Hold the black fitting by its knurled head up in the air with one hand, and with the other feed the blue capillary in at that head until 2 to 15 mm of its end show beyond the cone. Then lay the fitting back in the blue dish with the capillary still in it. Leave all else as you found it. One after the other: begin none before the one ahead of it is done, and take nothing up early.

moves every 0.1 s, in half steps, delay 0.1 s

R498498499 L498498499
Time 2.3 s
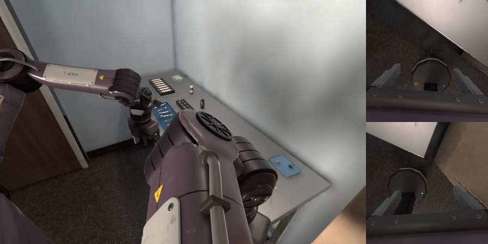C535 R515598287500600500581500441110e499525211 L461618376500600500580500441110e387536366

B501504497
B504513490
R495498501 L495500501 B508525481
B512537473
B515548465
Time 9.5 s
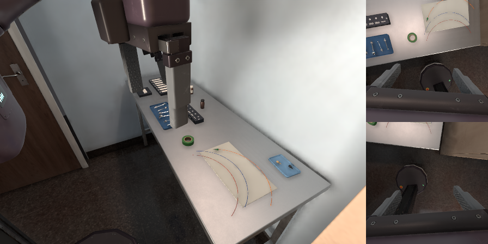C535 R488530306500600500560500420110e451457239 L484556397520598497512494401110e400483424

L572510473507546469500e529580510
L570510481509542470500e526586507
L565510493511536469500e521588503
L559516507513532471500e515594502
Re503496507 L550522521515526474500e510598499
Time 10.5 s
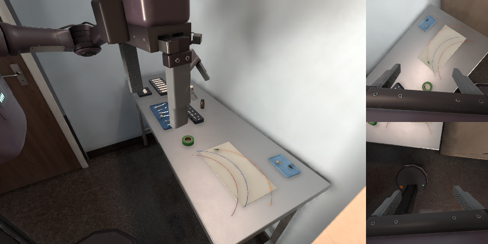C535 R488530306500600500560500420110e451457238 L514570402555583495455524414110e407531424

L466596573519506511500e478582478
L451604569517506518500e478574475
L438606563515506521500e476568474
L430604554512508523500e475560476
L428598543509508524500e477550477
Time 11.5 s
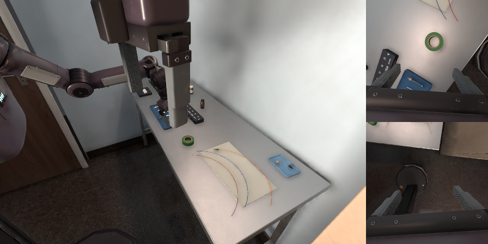C535 R488530306500600500560500420110e451457238 L485622430523597509434522428110e394566412

L482514503501502505500e498504496
L492502502
hold
hold
hold
hold
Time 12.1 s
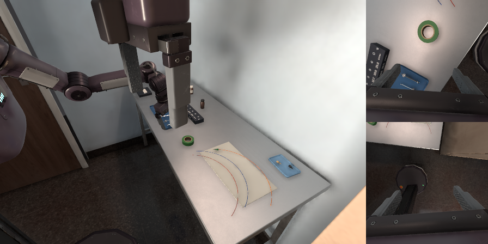C535 R488530306500600500560500420110e451457239 L482626431520598509433520429110e393567411

hold
L494496499
hold
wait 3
R500500500500498500500
R503504502503494499500
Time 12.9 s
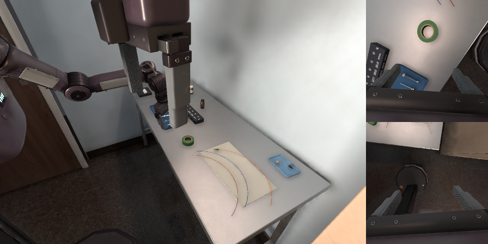C535 R488530306500600500560500420110e451457239 L482625431520598509433520429110e393567411

R508508507507488500500 L498498499
R511514509510482499500
R516518512513478498500e529526487
R520522517517474499500e535534484
R526528523518470497500e535536481
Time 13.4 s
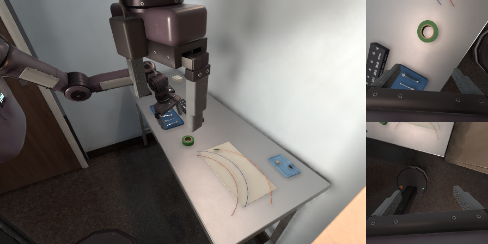C535 R493535310499599511573508432110e456463234 L482625431520598509433520429110e393567411

R528532526522466495500e536544480
R528536531526464492500e538554476
R529540536528462489500e539560474
R530542539530462485500e538566476
R530544544532464482500e535576477
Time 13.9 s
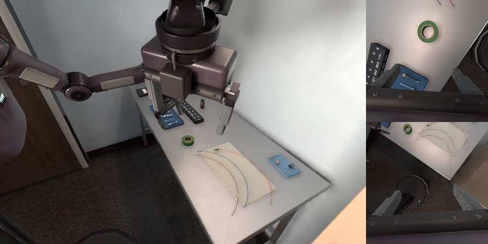C535 R502546319500594534593513465110e466479227 L482625431520598509433520429110e393567411

R529548548533466480500e534584478
R528550550535468477500e529590483
R527550552534470474500e525596485
R523550551534474471500e519604488
R520552552532480470500e512604496
